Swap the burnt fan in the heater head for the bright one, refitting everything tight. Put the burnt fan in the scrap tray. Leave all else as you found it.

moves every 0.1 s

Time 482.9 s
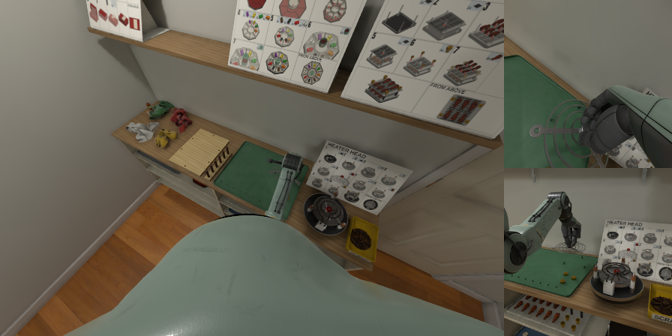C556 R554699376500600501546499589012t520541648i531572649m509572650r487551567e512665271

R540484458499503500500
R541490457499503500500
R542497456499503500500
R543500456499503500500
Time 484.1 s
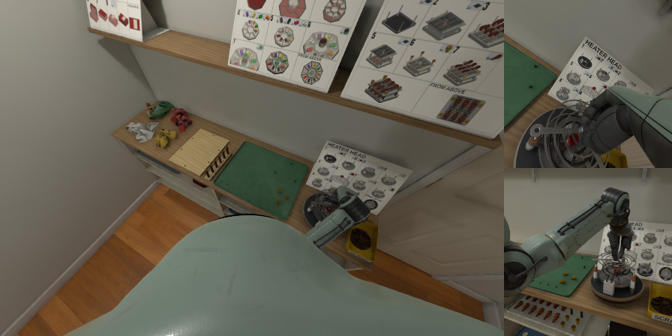C556 R602697327500600501556499583012t520541648i531572649m508572650r487551567e520667255

hold
R500500500500500500500
hold
hold
hold
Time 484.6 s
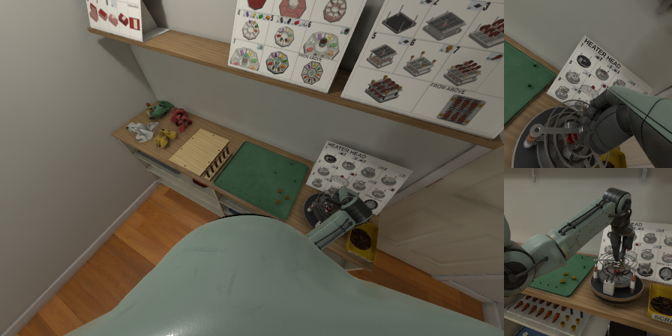C556 R602697326500600501556499583012t520541648i531572649m508572650r487551567e520667255

R499503500
R499506500
R500507500
R500505500
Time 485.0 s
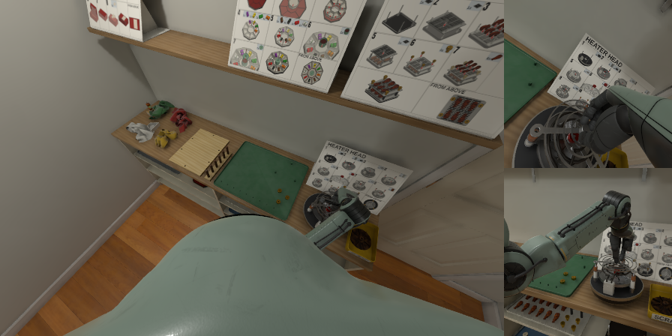C556 R602699326500600500556500583012t520541648i531572649m508572650r487551567e520667255

R500503501
R501502501
R500501501
R498501500
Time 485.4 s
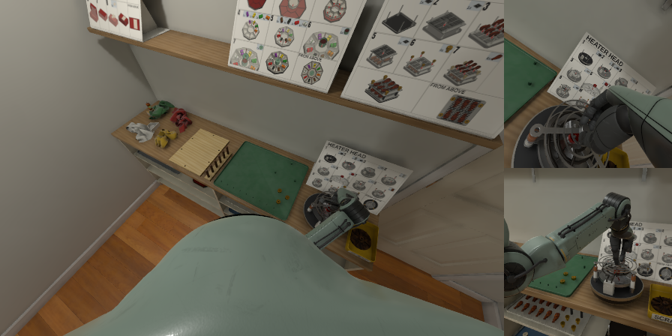C556 R602700327500600500556500583012t520541648i531572649m508572650r487551567e520667255

hold
R499500499
R500501498
hold
